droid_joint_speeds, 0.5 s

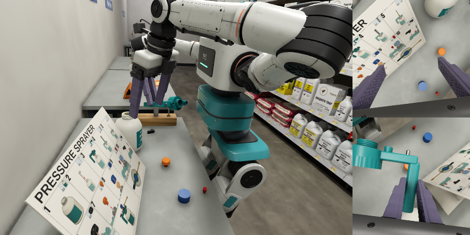R joints 100 39 -95 113 -60 62 -62, 349 -5 243, -20 51 -83, 79 59 17, 21. L joints 141 66 -117 123 -64 81 13, 380 233 319, 17 -20 -96, -66 -75 4, 105. Torso joints 337. Base. Camera 399 787 536, -17 -90 -41, -98 16 6

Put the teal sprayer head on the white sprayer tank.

[-0.61, 0.19, 0.26, -0.76, 0.58, -0.25, -0.53, 1.00, -0.25, -0.43, -0.03, -0.09, 0.29, -0.88, 1.04, 0.38, -0.001, 0.000, 0.000, 0.000]
